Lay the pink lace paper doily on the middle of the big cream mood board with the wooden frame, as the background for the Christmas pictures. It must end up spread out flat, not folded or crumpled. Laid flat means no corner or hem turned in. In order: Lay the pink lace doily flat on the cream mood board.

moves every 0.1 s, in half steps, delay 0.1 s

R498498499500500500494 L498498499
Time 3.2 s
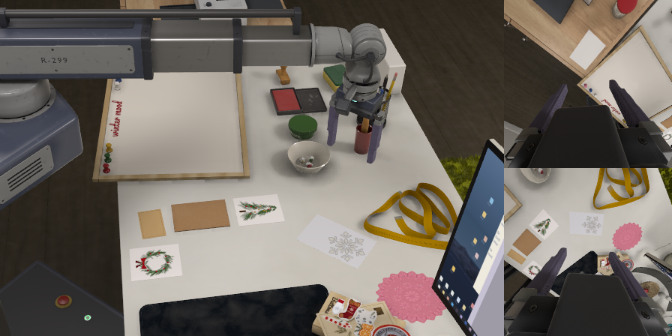C541 R554730533500600500582500442080e529667531 L432730725500600500582500442080e417667705

R504498493500510500500 L498498499506500496500
R516498484500524500485 L498496499514500490500
R527498475500540500500 L498494499522500484500
R536498468500552500485 L498488499528500480500
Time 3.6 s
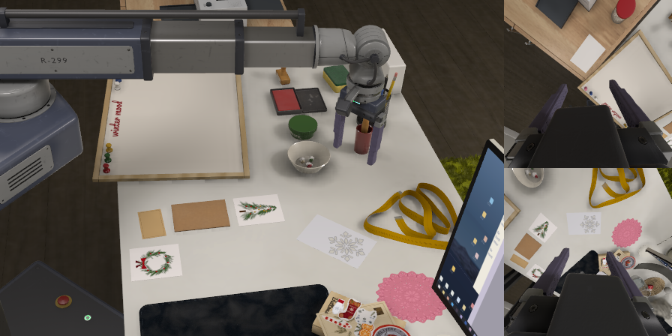C541 R557730531500600500575500433066e531667530 L432730725504600506582500442080e416667702

R541498461500560500500 L498482499531500477500
R541498459501562498489 L498474499534500475500
R541498461501560498500 L496468499534500475500
R539496460500560500490 L496462499534500475500
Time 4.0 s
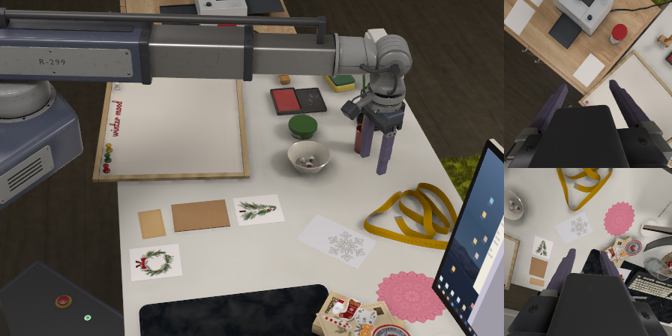C541 R565730523500600500540500408045e539667524 L432726725520594528582500442080e406667689

R541498459500562500500 L498456499534500475500
R539498460498562499491 L498450499534500475500
R539498460498562499500 L498444499534500475500
R539496460500562500500 L496440499534500475500
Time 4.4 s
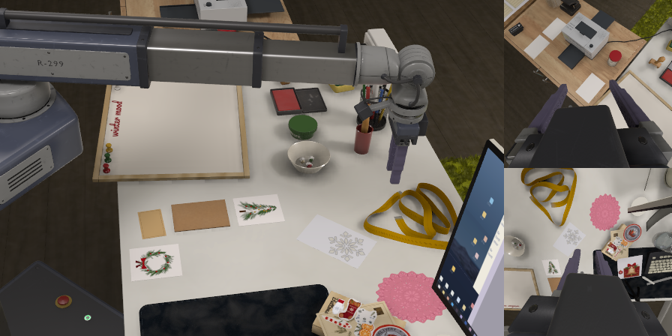C541 R574730514500600500497500400028e548667517 L432717725535579550582500442080e397667675

R538496462500560500500 L496434499534500475500
R537498460500562500500 L496428499534500473500
R530496466500554500500 L496436499528500478500
R523496476501540498500 L496450499522500484500
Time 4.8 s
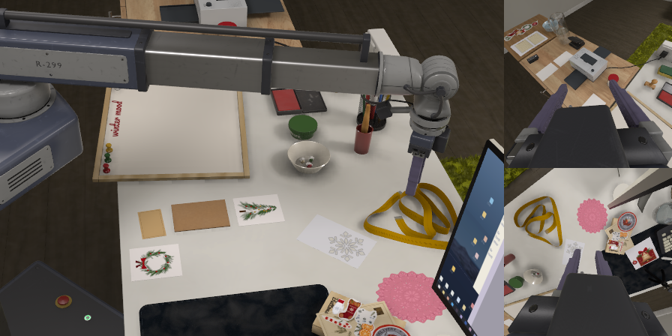C541 R582730506500600500454500411028e556667510 L432704725547558566582500442080e388667664

R513496487501522498500 L497468501514500490500
R504496495498510499500 L499484502
hold
hold
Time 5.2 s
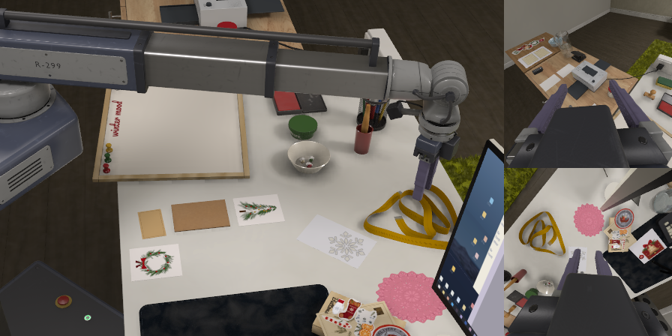C541 R585730504500600500442500419028e560667506 L432699724550550571582500442080e385667660

hold
hold
hold
L495498503
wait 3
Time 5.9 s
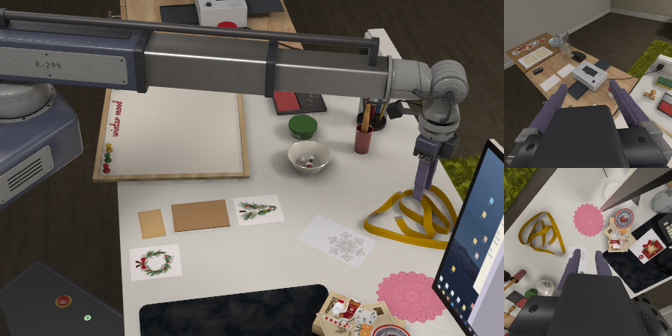C541 R585730504500600500442500419028e560667507 L431699725550550571582500442080e385667660

R498498499
R498502499 L497504501
R498510499e501514498 L497512501e500514500
R499522502e501524498 L497524501e500524500
R499530502e501534498 L500532500e500534500
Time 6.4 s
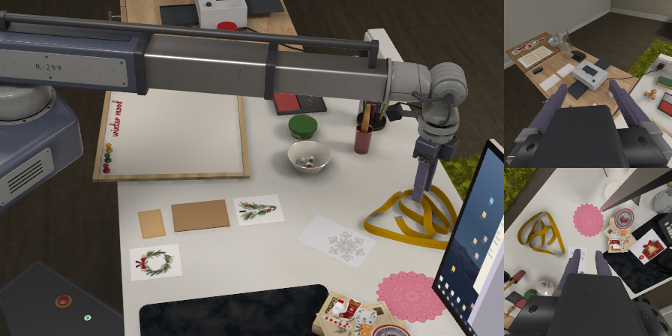C541 R585732504500600500442500419028e560668507 L431700725550550571582500442080e385668660

R497540501e501540498 L500542500e502540501
R497548501e501544498 L497548501e502544501
R497556501e501548498 L497556501e501548503
R499556502e501546498 L497556501e503546503
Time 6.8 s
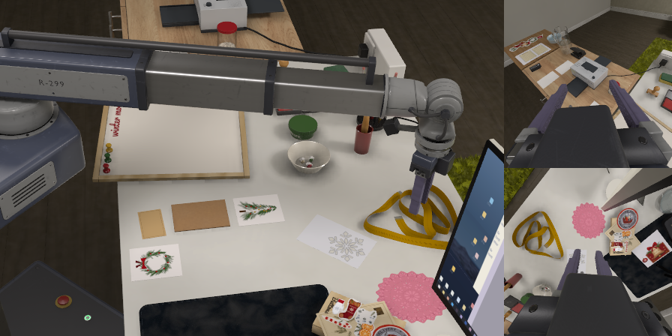C541 R585741504500600500442500419028e560676507 L431709725550550571582500442080e385676660

R500558500e501546498 L498554499e501546503
R498556499e501546498 L497550501e500546500
R497556501e499546497 L497552501e501546503
R497556501e500546500 L497552501e501546503
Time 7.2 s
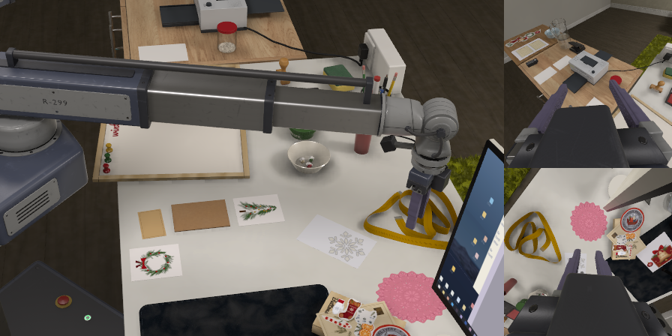C541 R585751504500600500442500419028e560686507 L431720725550551570582500442080e386686660

R499556502e501546498 L500550500e502546501
R498556499e501546498 L500550500e500546500
R498556499e501546498 L497550501e500546500
R497556501e501546498 L497550501e499546502
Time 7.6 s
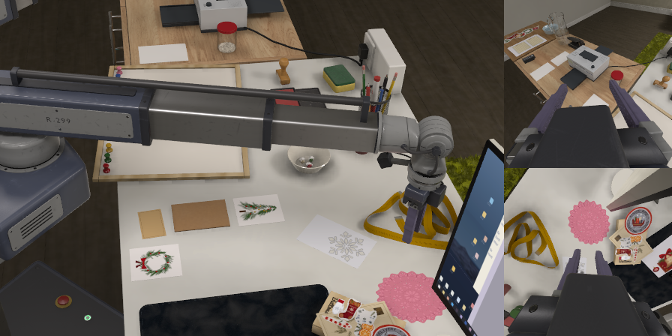C541 R585761504500600500442500419028e560696507 L431730725550551570582500442080e386696660

R499556502e500546500 L497550501e500546500
R499556502e501546498 L498550499e500546500
R498558499e501546498 L497552501e502546501
R497556501e501546498 L499552502e502546501
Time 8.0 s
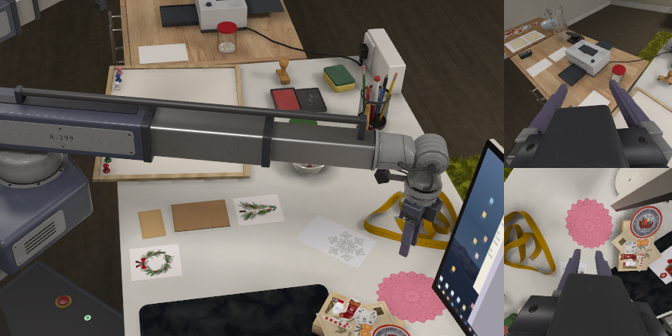C541 R585771504500600500442500419028e560706507 L431740725550551570582500442080e386706660

R497558501e501546498 L499552502e501546503
R499556502e501546498 L498550499e500546500
R500556500e501546498 L498550499e500546500
R498556499e501546498 L497548501e500546500
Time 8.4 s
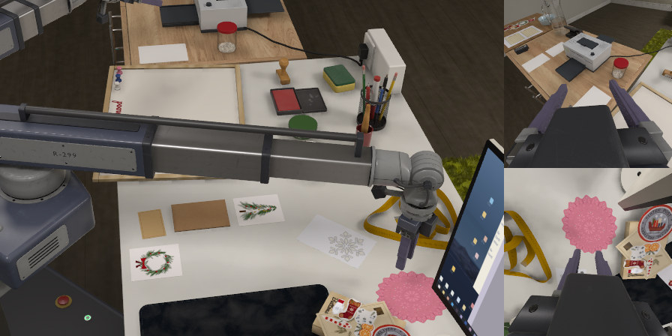C541 R585781504500600500442500419028e560717507 L431750725550552570582500442080e386717660

R497556501e501546498 L497550501e500546500
R497556501e501546498 L497550501e500546500
R499552502e501546498 L500546500e500546500
R500544500e501546498 L500538500e499546497
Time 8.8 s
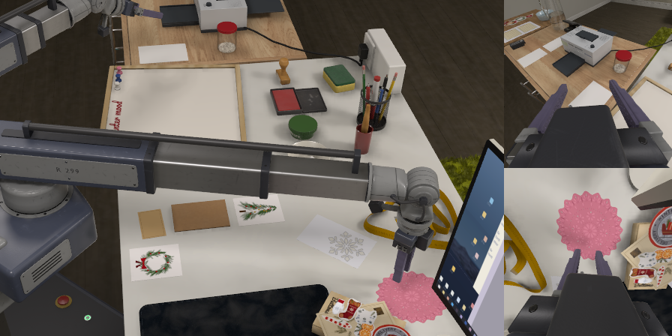C541 R585791504500600500442500419028e560726507 L431760725550551570582500442080e386726660

R500532500e501536498 L498528499e499536497
R498516499e501520498 L497516501e498520499
R497502501
hold
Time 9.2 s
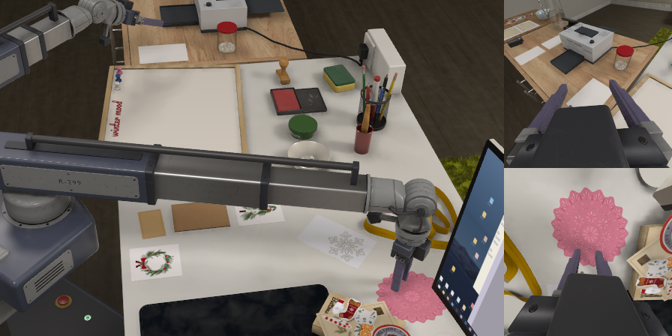C541 R585797504500600500442500419028e560734507 L431765725550550571582500442080e385734660

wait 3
L498500499
R498500499 L498502499
R498504499 L499504502
R500506500 L499506502
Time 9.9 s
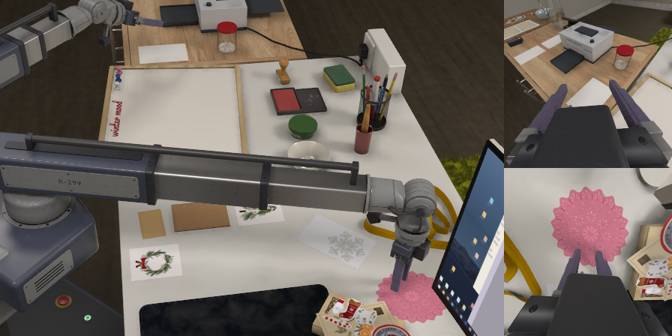C541 R585797504500600500442500419028e560734507 L431766725550550571582500442080e385734660

R499506502 L497506501
R499506502 L498508499
R497506501 L498508499
R498506499 L500508500
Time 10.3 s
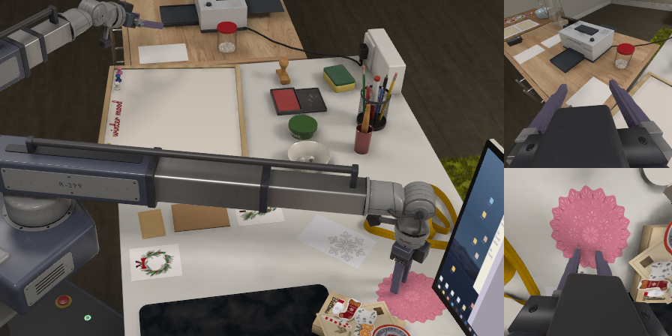C541 R585799504500600500442500419028e560736507 L431767725550550571582500442080e385736660

R498504499 L499506502
R500504500 L497504501
L497504501
hold
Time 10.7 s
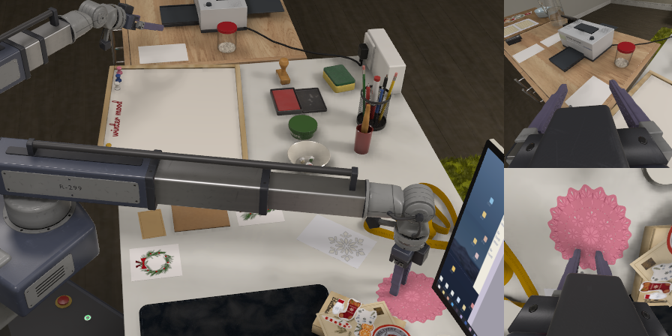C541 R585800504500600500442500419028e560737507 L431769725550550571582500442080e385737660

hold
L500500500
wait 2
R499500502500500500490
R499500502500500500490
R499500502500500500490
R499500502500500500490
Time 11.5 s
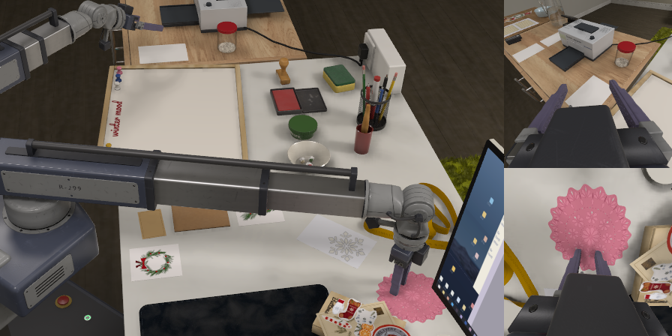C541 R585800504500600500442500419021e560738507 L431769725550550571582500442080e385738660

R500500500500500500491
R500500500500500500491
R500500500500500500491
hold
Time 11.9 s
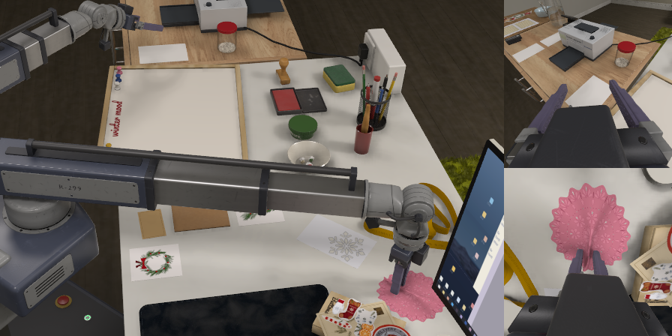C541 R585800504500600500442500419015e560738507 L431769725550550571582500442080e385738660

R500500500500500500495
R500500500500500500495
hold
hold
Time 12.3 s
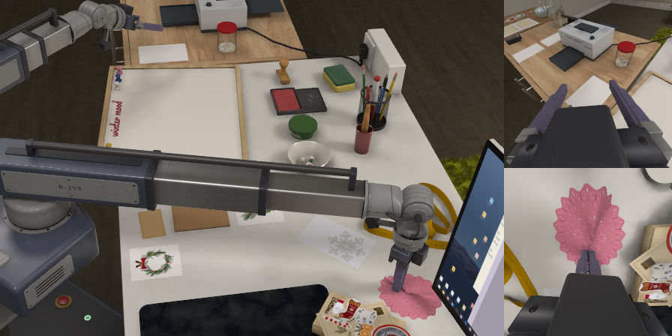C541 R585800503500600500442500419002e560738506 L431769725550550571582500442080e385738660

hold
R501496503 L502496501
R501484503e502484501 L502484501e500484500
R501466503e502468501 L500466500e500468500
R498446499e503456499 L497448501e497456497
R498436499e503452499 L497438501e497452497
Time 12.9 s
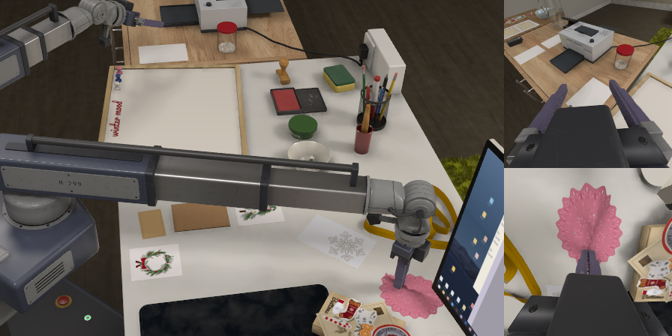C541 R585796504500600500442500419002e560735507 L431765725550550571582500442080e385735660

R498436499e503452499 L497440501e497452497
R499438502e502454501 L498446499e499454497
R499440502e502454501 L498450499e500454500
R499450502e502454501 L500458500e503454503
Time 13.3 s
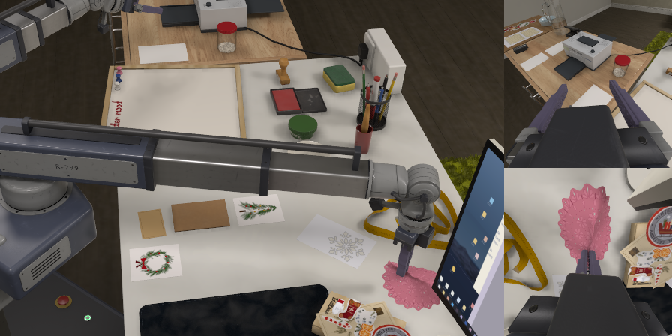C541 R585786504500600500442500419002e559724507 L431754725550549571582500442080e385724660

R497468501e503472499 L499476502e503472503
hold
L497500501
hold
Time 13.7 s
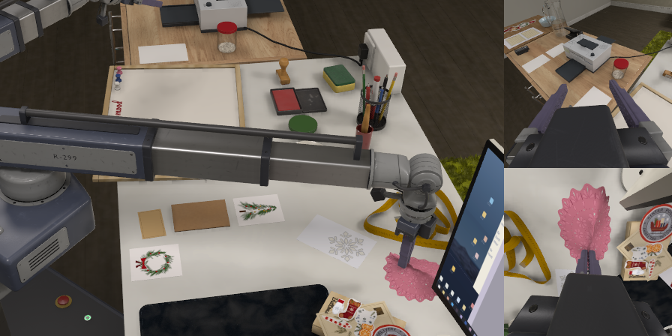C541 R585781504500600500442500419002e559718507 L431750725550550571582500442080e385718660

hold
R478496520500494500500
R458496545500488500500
R435496567500484500500
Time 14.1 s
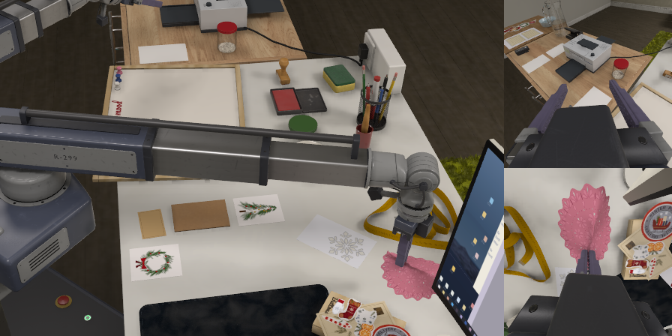C541 R582781506500600500444500417002e558718508 L431750725550550571582500442080e385718660

R423496578500482500500
R417496584500478500500
R416496588500478500500
R416498588500478500500
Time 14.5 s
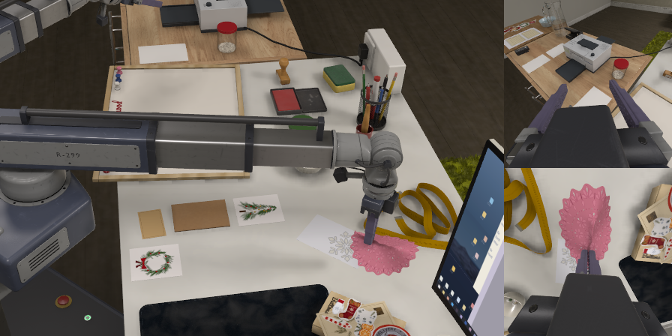C541 R567781522501600500456500410002e543718521 L431750725550550571582500442080e385718660

R418498587499478502500
R418498587501478503500
R418498587502478501500
R416498586500478500500
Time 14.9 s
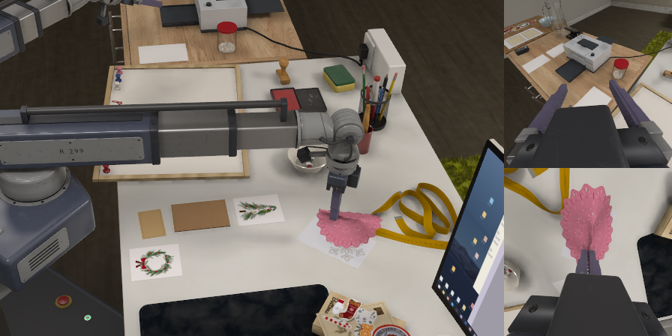C541 R549781540500600500471500404002e526718536 L431750725550550571582500442080e385718660

R416498588500478500500
R416498588502478501500
R416498586502478501500
R418498587500478500500
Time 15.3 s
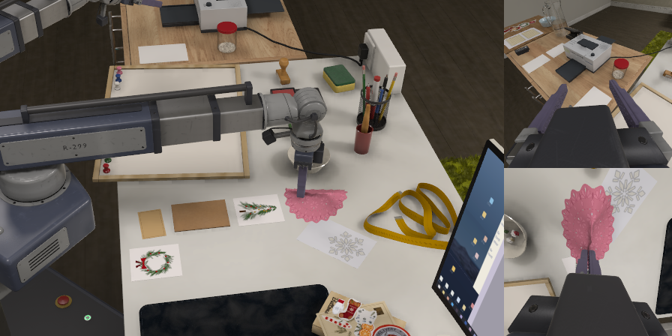C541 R532781558500600500487500401002e509718551 L431750725550550571582500442080e385718660

R418498587500480500500
R416498586502480501500
R416498586502478501500
R416498586502478501500
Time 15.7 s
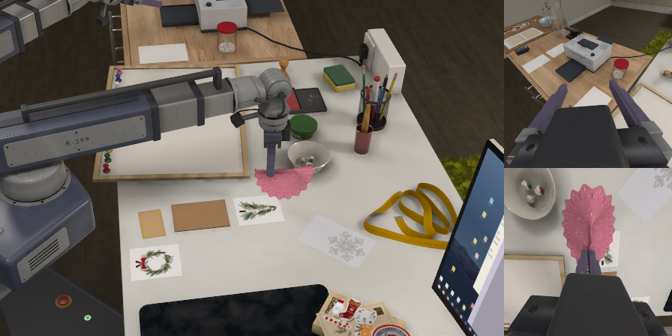C541 R515781576500600500502500400002e493718564 L431750725550550571582500442080e385718660

R418498587499478502500
R416498586499478502500
R416498586502478501500
R416498586502478501500
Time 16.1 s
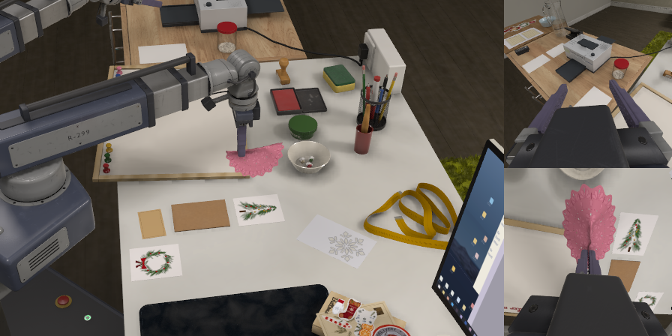C541 R497781593500600499518499402002e478718578 L431750725550550571582500442080e385718660

R419498585502478501500
R419498585502478501500
R416498586502478501500
R416498586499478502500
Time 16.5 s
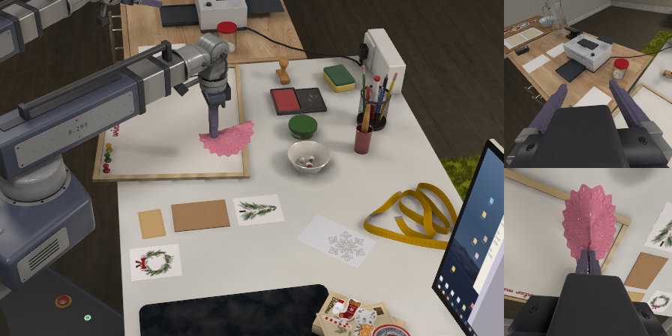C541 R480781611501600500533500406002e463718591 L431750725550550571582500442080e385718660

R416498586499478502500
R419498585502480501500
R416498586502478501500
R417498584502478501500
